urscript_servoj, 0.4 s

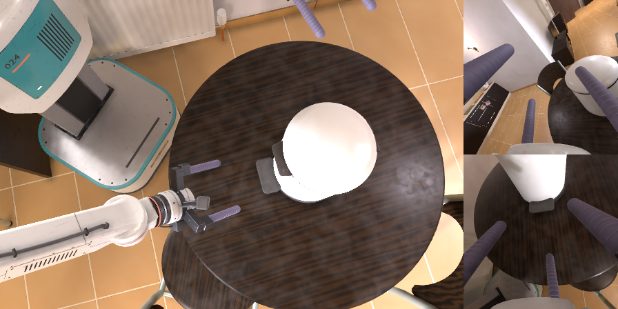R joints 142 34 27 121 17 -2 72, 615 -57 912, 45 62 -64, 89 -25 39, 116. L joints 129 82 73 115 81 26 -15, 679 308 1222, 88 -47 -7, -45 -79 -42, 116. Torso joints 616. Camera 695 -115 1808, -11 17 -98, 86 51 -1
servoj([2.4766, 0.5929, 0.4687, 2.1048, 0.2892, -0.0325, 1.2629]) # right
rq_move(0) # right
servoj([2.2491, 1.4372, 1.2768, 2.0134, 1.4051, 0.4477, -0.2639]) # left
rq_move(0) # left
set_torso([0.616])

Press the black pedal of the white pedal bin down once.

halt
